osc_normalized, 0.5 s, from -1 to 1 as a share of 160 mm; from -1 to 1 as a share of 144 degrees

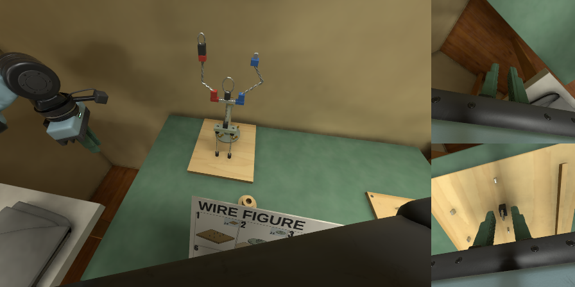R 123 -688 34, 0 1 -100, -94 35 0, 27. L 538 281 161, -1 0 -100, -99 -17 1, 17. Base. Head -10 52. Camera 203 -13 528, 61 -11 -79, -17 -98 0

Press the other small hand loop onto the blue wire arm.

[-0.005, -0.006, -0.084, 0.000, 0.000, -0.003, 0.50, 0.000, 0.000, 0.000, 0.000, 0.000, 0.000, 0.69, 0.000, 0.000, 0.000, 0.000, 0.000]
